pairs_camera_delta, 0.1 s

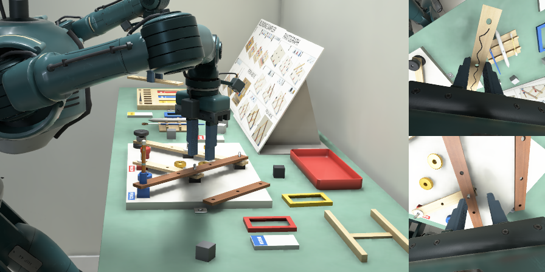R -6 32 1389, -2 97 24, 72 19 -67, 38. L -133 -158 1827, -2 97 25, 56 -19 81, 25. Base. Camera 442, 2 -97 -25

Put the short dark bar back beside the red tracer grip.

R: position x=+33 y=+2 z=-29 rotation rx=-0.1 ry=+0.0 rz=+0.2 | L: position x=+0 y=+0 z=+0 grip=-6 | base forward=+0 left=+0 turn_left=+0.0
